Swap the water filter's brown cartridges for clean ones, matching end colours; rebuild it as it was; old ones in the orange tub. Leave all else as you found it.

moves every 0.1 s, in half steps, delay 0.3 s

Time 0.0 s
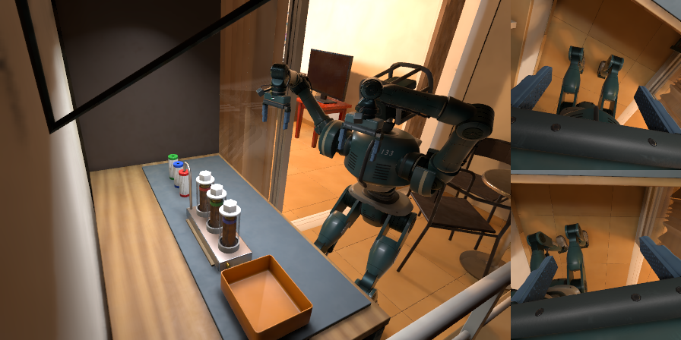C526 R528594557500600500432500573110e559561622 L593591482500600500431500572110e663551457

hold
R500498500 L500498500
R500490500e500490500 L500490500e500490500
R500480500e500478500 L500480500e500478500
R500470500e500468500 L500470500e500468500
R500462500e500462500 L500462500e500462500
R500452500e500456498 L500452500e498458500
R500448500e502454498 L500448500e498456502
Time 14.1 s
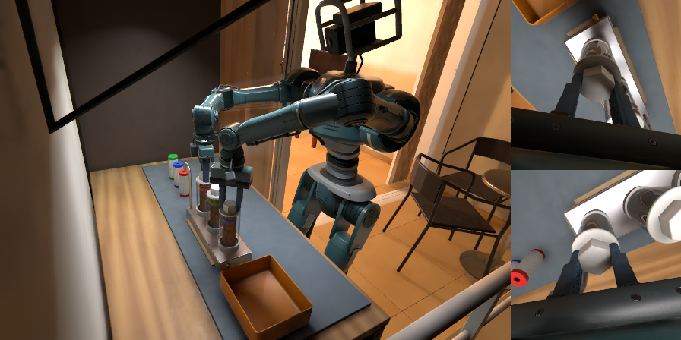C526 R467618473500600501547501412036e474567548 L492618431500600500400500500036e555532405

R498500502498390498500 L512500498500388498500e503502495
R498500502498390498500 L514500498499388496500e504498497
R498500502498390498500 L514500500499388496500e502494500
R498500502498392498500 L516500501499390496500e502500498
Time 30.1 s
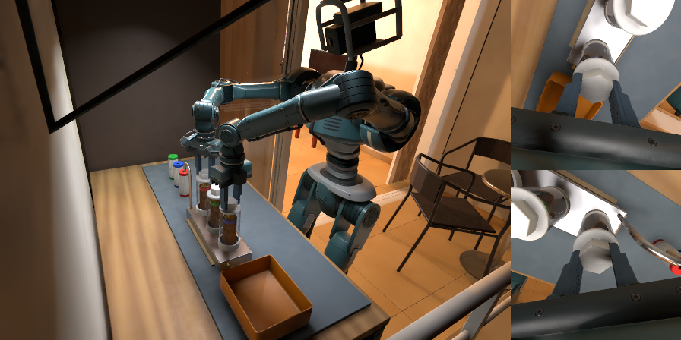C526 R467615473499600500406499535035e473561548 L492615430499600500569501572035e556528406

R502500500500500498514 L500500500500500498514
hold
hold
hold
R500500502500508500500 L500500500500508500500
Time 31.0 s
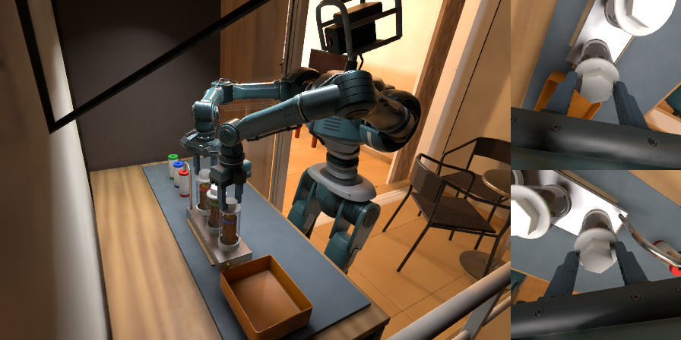C526 R468615473500600500407500536049e473561548 L492615430500600500570500571049e556528406

R500500500500602500500e500498498 L502500500500602498500
R500498502500604500500 L500500500500604500500
R500498500500604500500 L500500500502604500500
R500502500502604500500 L500500500502604500500
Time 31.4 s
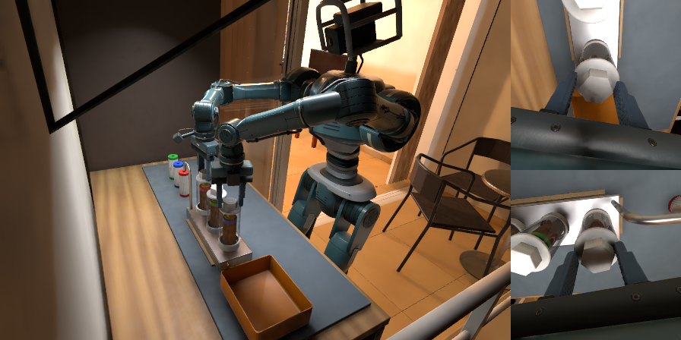C526 R468615472500600500448500585049e474562548 L492615430500600500599500514049e556532404

R500500498502602500500 L500500498500602500500
R500500500500602500500 L500500500500604500500
R500500500500604500500 L500500500500604500500e501512496
R500500500502604500500 L498500500500604500500
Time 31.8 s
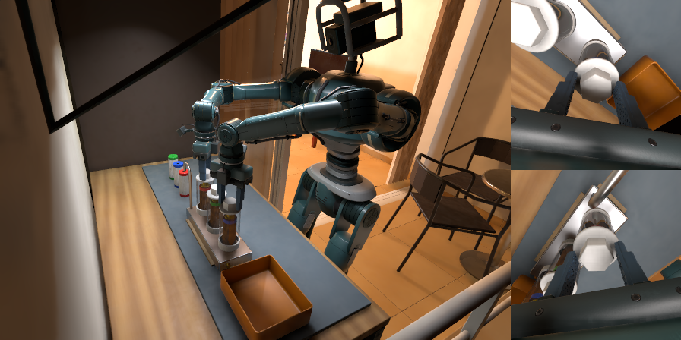C526 R468615473500600500522500598049e474562548 L492615430500600500581500441049e557536401

R500500500502604500500 L500500500500604500500
R500500500500602500500 L500500500502602500500
R500500500500602500500 L500502500502602500500e503508495
R500500500500604500500e500500498 L500500500500602500500
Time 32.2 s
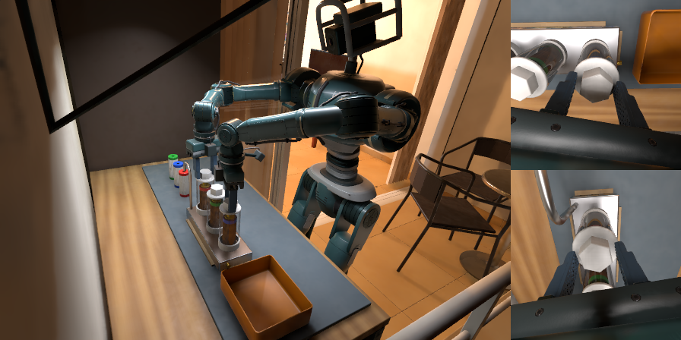C526 R468615472500600501588500547049e474564547 L492615430500600500508500400049e558539400

R500500500502604500500 L500500500500604500500
R500500500502604500500 L500500500500604500500
R500500500500604500500 L500500500500604500500
R500500500500604500500 L500500500502604500500
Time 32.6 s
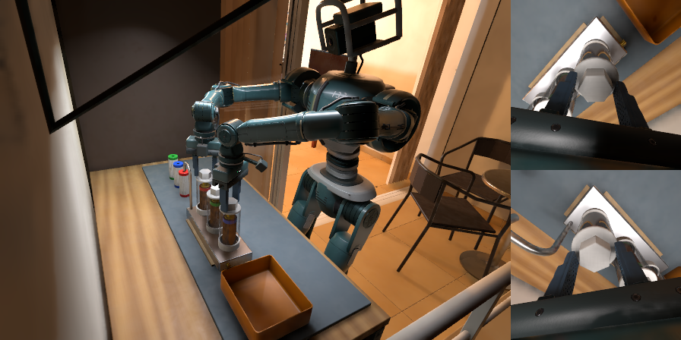C526 R468615472500600500599500483049e474564548 L492615430500600500445500416049e558541399

R498500502502604500500 L500500500502604500500
R500500500502596500500 L500502500500596500500e498504500
R500500500500560500500 L500500500500560500500
R500500500500522500500 L500498502500522500500
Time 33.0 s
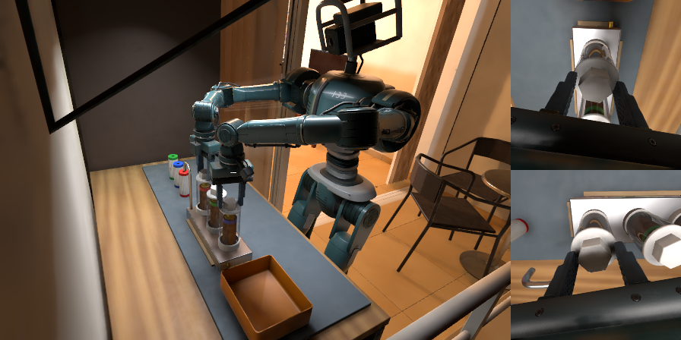C526 R468615473500600500559500420049e474565548 L492615430500600500402500478049e558544398

hold
R502500500500500500460 L500500500500500500460
R500500500500498500460 L500500500500500500460
R500500500500500500460 L500500500500500500460
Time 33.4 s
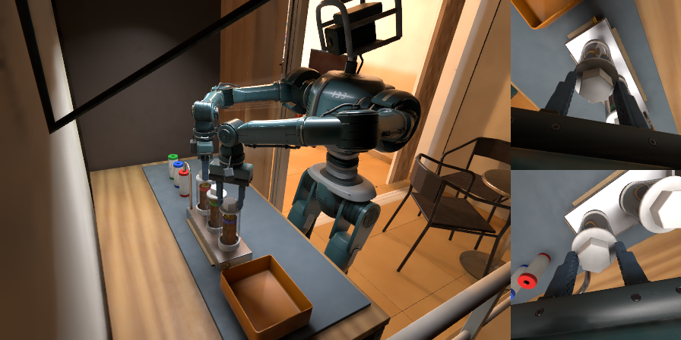C526 R467615473500600500517500401049e474566548 L492615430500600500403500524049e558544398

R500500498498500500464 L500500500500498500464
R500500498498492500500 L500500500500492500500
R499500496498458500500 L500500500500460500500
R500500498498420500500 L500500500500422500500
